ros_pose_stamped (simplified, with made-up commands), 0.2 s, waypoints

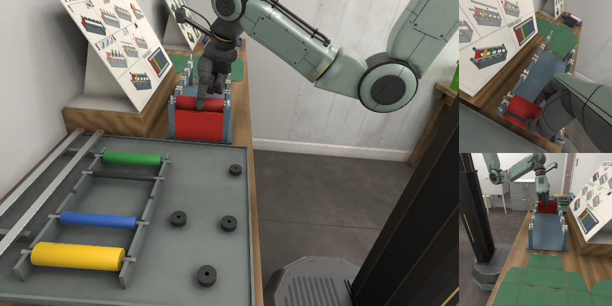R 537 -174 963, 20 29 -94, -2 -95 -30, 20, tips 19 29 149, 20 82 150, 9 54 76, -14 52 67. Base. Camera 485 516 1268, -4 -83 -55, -100 0 8
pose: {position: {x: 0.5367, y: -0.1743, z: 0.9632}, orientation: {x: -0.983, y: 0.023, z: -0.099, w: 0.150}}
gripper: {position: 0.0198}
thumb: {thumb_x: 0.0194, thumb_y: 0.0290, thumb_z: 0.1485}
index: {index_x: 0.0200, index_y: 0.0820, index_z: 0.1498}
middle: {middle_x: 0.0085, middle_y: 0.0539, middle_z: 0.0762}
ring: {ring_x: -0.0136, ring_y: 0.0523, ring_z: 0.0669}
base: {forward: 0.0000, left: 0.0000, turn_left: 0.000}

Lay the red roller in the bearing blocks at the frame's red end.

gripper: {position: 0.0061}
thumb: {thumb_x: 0.0195, thumb_y: 0.0301, thumb_z: 0.1481}
index: {index_x: 0.0199, index_y: 0.0808, index_z: 0.1490}
middle: {middle_x: 0.0086, middle_y: 0.0531, middle_z: 0.0767}
ring: {ring_x: -0.0136, ring_y: 0.0523, ring_z: 0.0668}
base: {forward: -0.0001, left: 0.0000, turn_left: 0.000}
